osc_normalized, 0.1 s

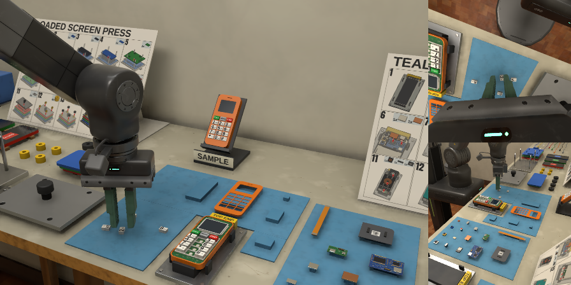R 372 -136 31, 0 0 -100, -38 93 0, 17. Camera -156 -531 454, 84 36 -40, 40 -92 1

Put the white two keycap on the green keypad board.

[0.000, 0.000, 0.000, 0.000, 0.000, 0.000, 0.69]
